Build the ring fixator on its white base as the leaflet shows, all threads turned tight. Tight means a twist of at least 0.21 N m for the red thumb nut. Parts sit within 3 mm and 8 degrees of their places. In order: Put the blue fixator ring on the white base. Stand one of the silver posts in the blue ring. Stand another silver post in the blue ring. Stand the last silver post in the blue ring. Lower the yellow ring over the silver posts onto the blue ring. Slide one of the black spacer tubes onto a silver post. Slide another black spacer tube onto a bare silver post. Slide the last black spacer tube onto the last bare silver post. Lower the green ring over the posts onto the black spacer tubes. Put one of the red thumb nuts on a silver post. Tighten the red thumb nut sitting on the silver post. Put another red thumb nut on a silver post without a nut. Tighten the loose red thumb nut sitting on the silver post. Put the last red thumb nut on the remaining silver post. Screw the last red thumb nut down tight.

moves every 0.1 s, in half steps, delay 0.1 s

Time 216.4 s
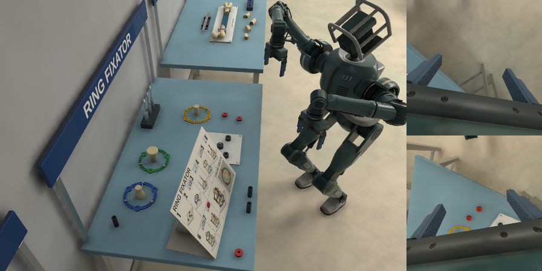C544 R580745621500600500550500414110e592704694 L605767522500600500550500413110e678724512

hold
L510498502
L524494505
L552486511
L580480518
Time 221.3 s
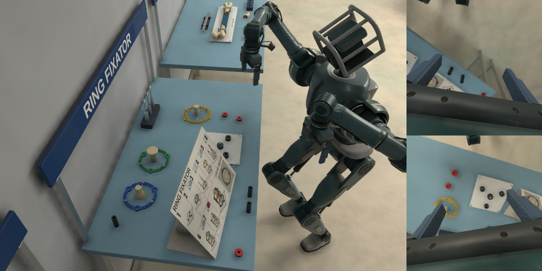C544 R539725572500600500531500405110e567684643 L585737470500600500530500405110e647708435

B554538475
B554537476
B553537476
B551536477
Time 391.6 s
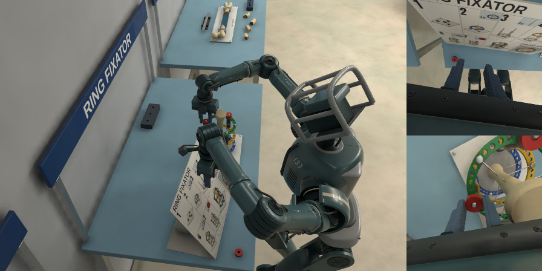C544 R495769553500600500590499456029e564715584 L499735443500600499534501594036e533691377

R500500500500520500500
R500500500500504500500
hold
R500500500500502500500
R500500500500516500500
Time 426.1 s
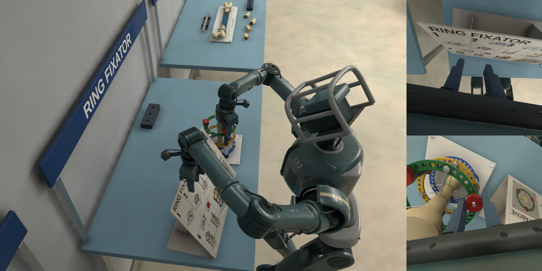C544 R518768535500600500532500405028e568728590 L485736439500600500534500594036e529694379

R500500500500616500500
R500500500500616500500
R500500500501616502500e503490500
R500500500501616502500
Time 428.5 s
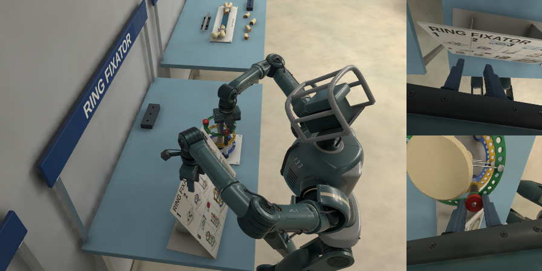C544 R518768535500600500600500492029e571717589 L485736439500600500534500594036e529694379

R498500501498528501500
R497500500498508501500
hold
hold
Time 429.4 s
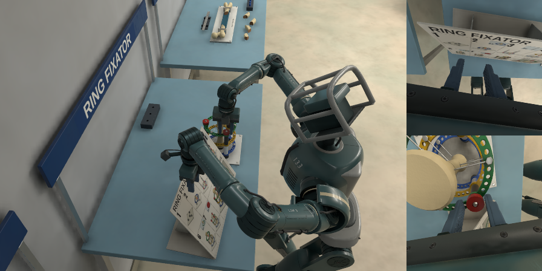C544 R518768535500600500599500485037e571717589 L485736439500600500534500594036e529694379

R500500500500454500500e502498499
R500502500500416500500
R500500500500396500500
R500500500500392500500
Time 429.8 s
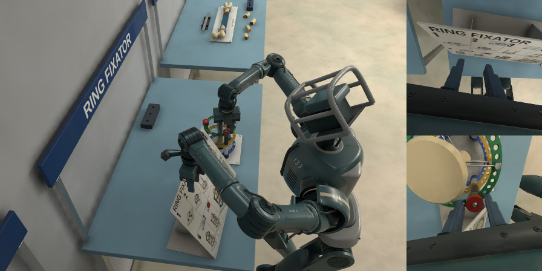C544 R518768535500600499596500526037e571718589 L485736439500600500534500594036e529694379

R500500500500392500500
R500500500500408500463e497504500
R500500500500480500500
R500500500501562502500
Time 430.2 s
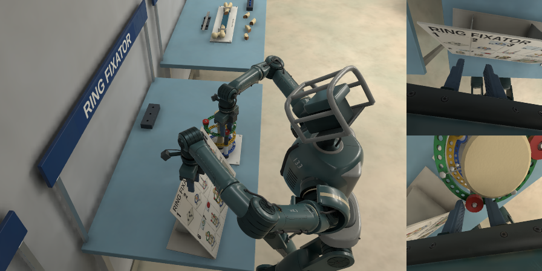C544 R518768535500600499558500581030e571719589 L485736439500600500534500594036e529694379

R500500500501604502500
R499500498500612500500e503486497
R499500498500612500500
R499500498498604501500
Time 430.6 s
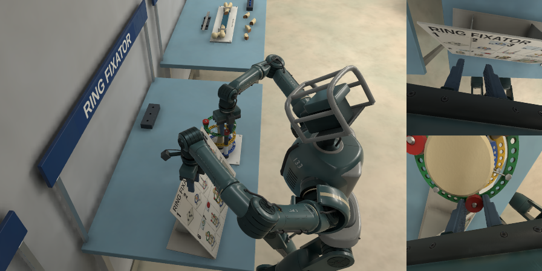C544 R518768535500600500597500523030e571717589 L485736439500600499534501594036e529694379

R497500500498566501500
R498500501
R498500501500508500500
hold
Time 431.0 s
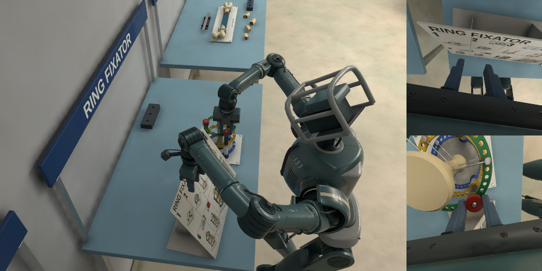C544 R518768535500600500599500484029e571716589 L485736439500600500534500594036e529694379

hold
R498500501500500500510
R498500501500500500508
R500500500
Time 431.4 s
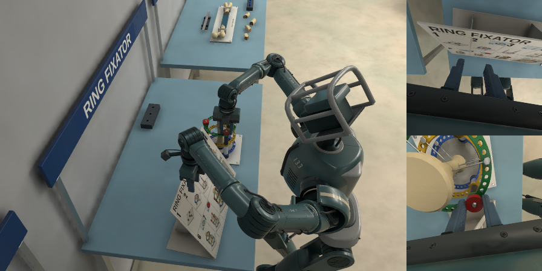C544 R518768536500600500599500483037e571716589 L485736439500600500534500594036e529694379

hold
R500498500
R500484500
R500464500
R500434503
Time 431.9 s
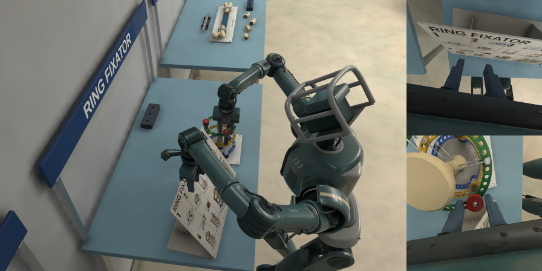C544 R518765536500600500599500483037e571715588 L485736439500600500534500594036e529694379

R502412509
R502408521e516466494
R503420537
R503444556
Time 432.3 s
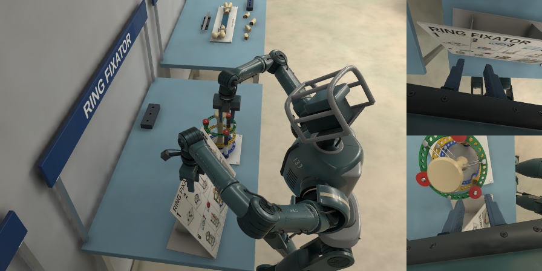C544 R518749539500600500599500483037e574709587 L485736439500600500534500594036e529694379

R504468573
R503494590
R504514601
R506530605
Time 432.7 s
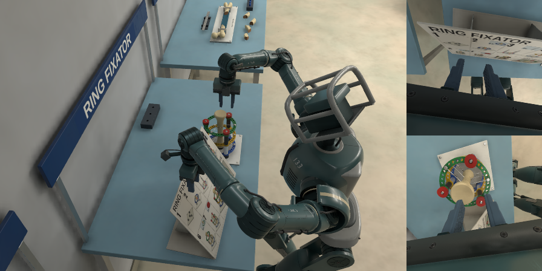C544 R518743555500600500599500483037e581713592 L485736439500600500534500594036e529694379

R507536607
R506540605
R506542605
R503540602e527522511
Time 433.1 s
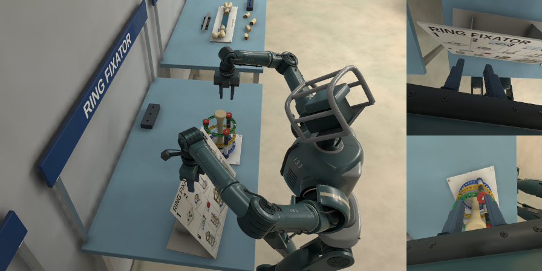C544 R520751578500600500599500483037e589721596 L485736439500600500534500594036e529694379

R505536595e522516507
R503526571e515514506
R502518546e505508503
R500508521
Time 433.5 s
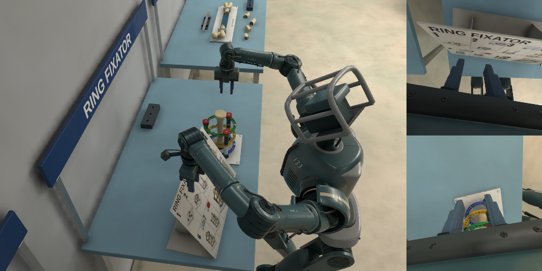C544 R520758596500600500599500483037e593724598 L485736439500600500534500594036e529694379

R501502507
hold
hold
hold
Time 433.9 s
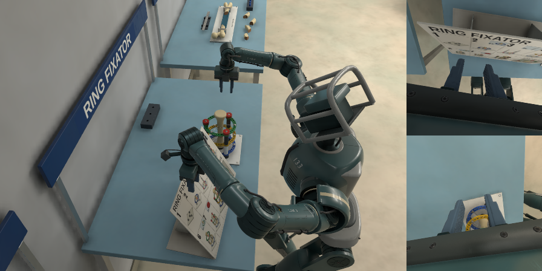C544 R520758597500600500599500483037e593724598 L485736439500600500534500594036e529694379

hold
R499500498
hold
hold
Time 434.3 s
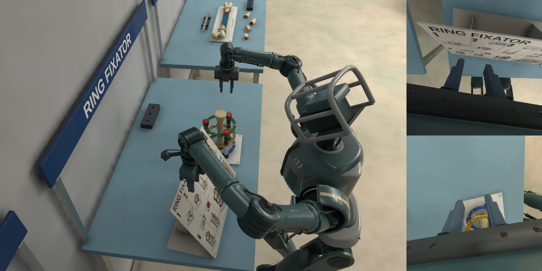C544 R520758597500600500599500483037e593724598 L485736439500600500534500594036e529694379

hold
hold
hold
hold
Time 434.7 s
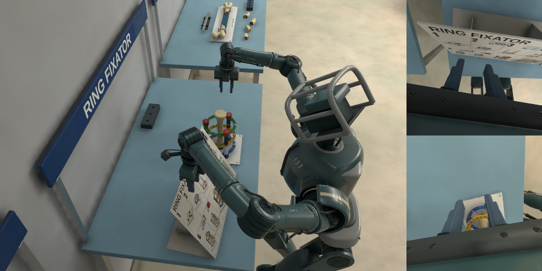C544 R520758597500600500599500483037e593724598 L485736439500600500534500594036e529694379

done
